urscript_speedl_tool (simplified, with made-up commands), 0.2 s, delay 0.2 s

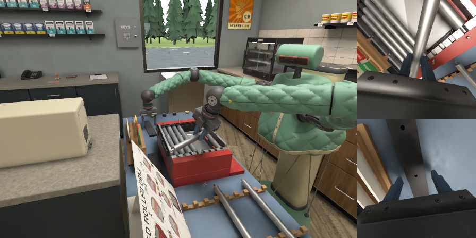R -206 580 1241, 0 100 -1, 94 0 34, 70. L 88 408 759, -28 92 28, 65 39 -65, 24. Base. Camera 613, 0 40 92, 100 0 0

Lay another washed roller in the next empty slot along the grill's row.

right: speedl(in_tool([0.003, 0.000, 0.001, 0.00, 0.00, 0.00]), a=5)
right: rq_move(93)
left: speedl(in_tool([0.121, -0.074, 0.052, 0.23, -0.51, -1.00]), a=5)
left: rq_move(255)
set_base([0.000, 0.000, 0.00])
